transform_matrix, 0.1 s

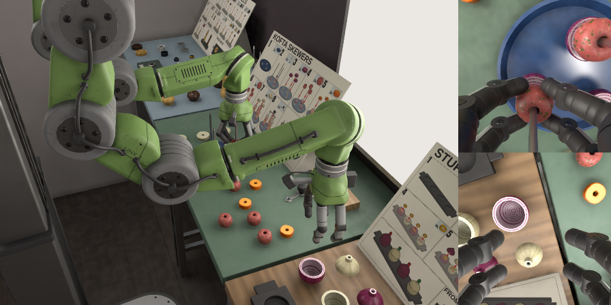R 451 -289 131, 0 0 -100, 33 94 0, 55, tips 19 -35 147, 18 36 147, -18 36 147, -18 -36 147. L 454 140 64, -1 0 -100, -82 57 1, 10, tips 19 13 145, 18 -13 145, -18 -13 145, -18 13 146. Base. Camera 11 -794 795, 33 73 -59, 91 -42 -1
right matrix: -0.942 0.335 -0.001 0.451 0.335 0.942 -0.004 -0.289 0.000 -0.004 -1.000 0.131; gripper: 0.055; thumb: 0.019 -0.035 0.147; index: 0.018 0.036 0.147; middle: -0.018 0.036 0.147; ring: -0.018 -0.036 0.147
left matrix: -0.566 -0.824 -0.007 0.454 -0.824 0.566 -0.002 0.140 0.006 0.005 -1.000 0.064; gripper: 0.010; thumb: 0.019 0.013 0.145; index: 0.018 -0.013 0.145; middle: -0.018 -0.013 0.145; ring: -0.018 0.013 0.146
base: 0.000 0.000 0.000

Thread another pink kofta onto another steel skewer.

right matrix: -0.942 0.335 -0.002 0.451 0.335 0.942 -0.004 -0.289 0.000 -0.004 -1.000 0.131
left matrix: -0.567 -0.824 -0.003 0.455 -0.824 0.567 -0.003 0.139 0.004 0.001 -1.000 0.064; gripper: 0.000; thumb: 0.018 0.009 0.144; index: 0.019 -0.007 0.143; middle: -0.017 -0.007 0.143; ring: -0.017 0.007 0.144
